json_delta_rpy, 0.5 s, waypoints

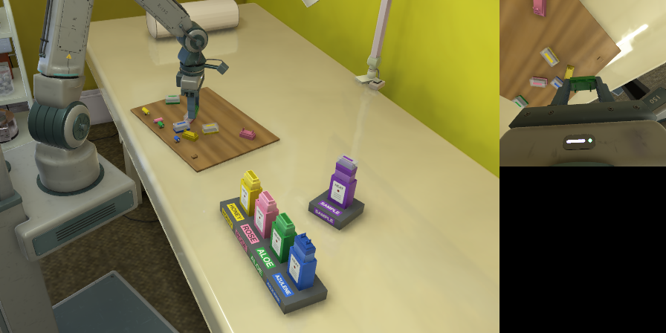R 451 -22 141, 0 1 -100, -78 -63 -1, 47. Base. Camera -377 -1025 886, 59 55 -59, 70 -71 4

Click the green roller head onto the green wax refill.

{"arm": {"position": {"x": -57.4, "y": -185.9, "z": 42.0}, "rotation": {"roll": -0.3, "pitch": 0.0, "yaw": 12.0}, "grip": 0.36}, "base": {"forward": -0.1, "left": 0.0, "turn_left": 0.0}}
